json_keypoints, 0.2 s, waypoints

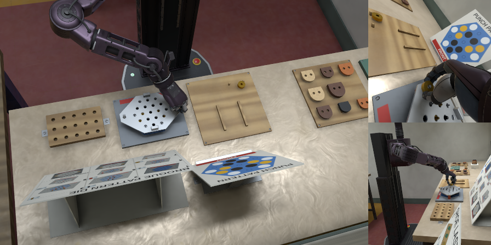R 459 -136 861, 0 0 -100, 83 55 0, 19, tips 8 24 104, 20 53 105, 6 57 106, -8 34 50, -18 33 45. Base. Camera 964 -362 1908, -38 20 -90, 29 95 9
{"arm": {"points": [459.0, -136.8, 981.1, 442.7, -147.0, 861.0, 474.7, -125.6, 861.1], "thumb": [8.3, 23.8, 103.8], "index": [19.7, 53.2, 105.2], "middle": [5.9, 56.6, 105.5], "ring": [-8.2, 33.7, 49.5], "little": [-17.9, 33.0, 44.6]}, "base": [0.0, 0.0, 0.000]}

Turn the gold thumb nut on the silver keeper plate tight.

{"arm": {"points": [459.5, -138.7, 980.8, 448.1, -142.9, 860.8, 470.9, -134.3, 860.8], "thumb": [18.4, 47.8, 93.7], "index": [17.6, 41.1, 101.1], "middle": [4.1, 40.8, 98.5], "ring": [-8.2, 34.7, 47.5], "little": [-17.9, 34.0, 43.6]}, "base": [0.0, 0.1, 0.001]}
